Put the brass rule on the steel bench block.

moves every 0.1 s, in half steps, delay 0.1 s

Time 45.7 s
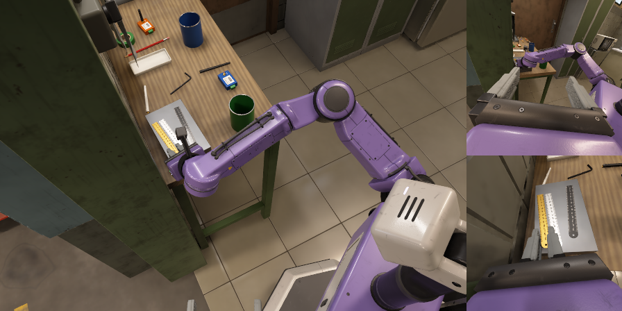C561 R447711372455560567583500555017e546664372 L485652267502514599600498498094e488710160

hold
hold
R500494500
R500484500
R504468498496498499500
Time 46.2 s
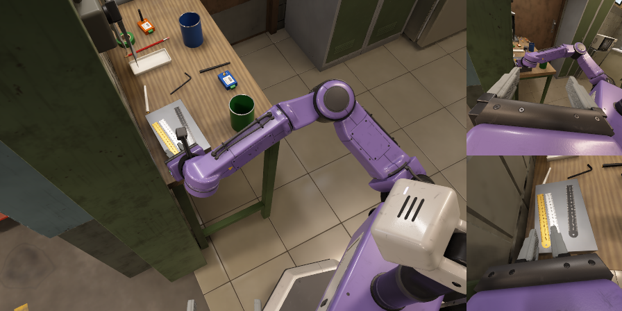C561 R447711372455560567583500555027e546664372 L485652267502514599600498498094e488710160

R512448494491496498500
R526434489482492497500
R542430484472486494500
R554432478463480492500
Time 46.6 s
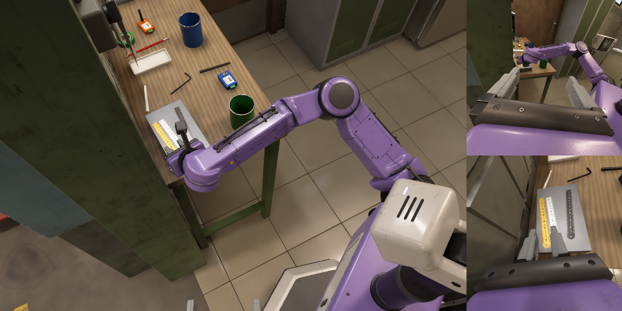C561 R449704371455563563582502557027e549661373 L485652267502514599600498498094e488710160

R559434474459478492500
R559440472459478492500
R554446475463480492500
R543458480470484493500
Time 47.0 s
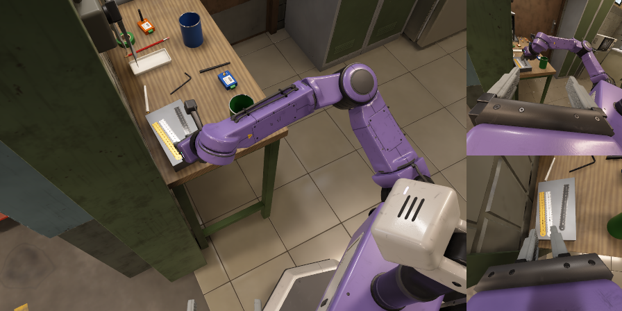C561 R457694367451575544576511564027e559660380 L485652267502514599600498498094e488710160

R531470486479490494500
R520482490487494498500
hold
hold
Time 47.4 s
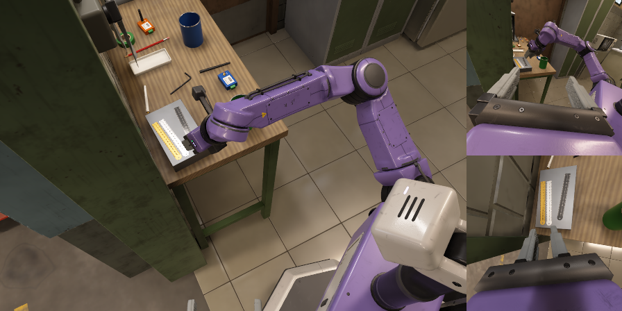C561 R463688364451582530572518568027e565660383 L485652267502514599600498498094e488710160

hold
hold
hold
hold
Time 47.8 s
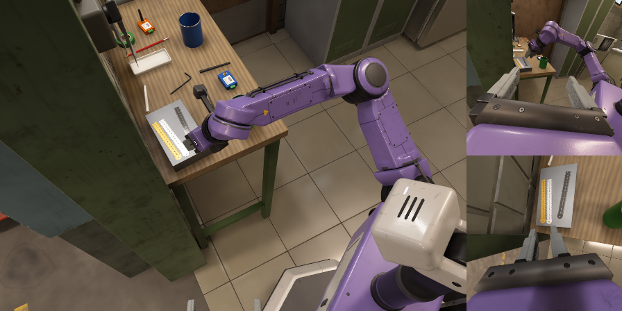C561 R464688364451582529571519568027e565660383 L485652267502514599600498498094e488710160

hold
hold
hold
hold
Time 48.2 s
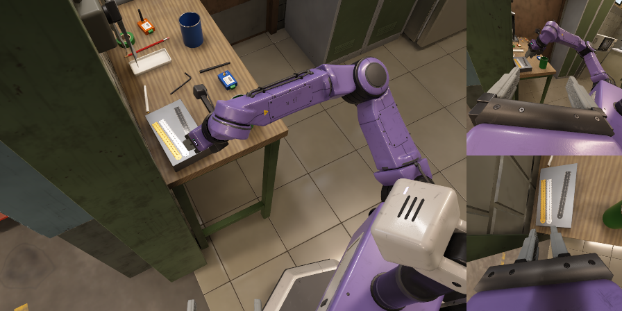C561 R464688364451582529571519568027e565660383 L485652267502514599600498498094e488710160

hold
hold
hold
hold
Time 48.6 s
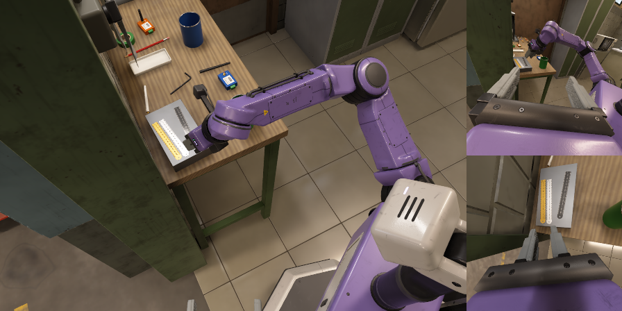C561 R464688364451582529571519568027e565660383 L485652267502514599600498498094e488710160

done
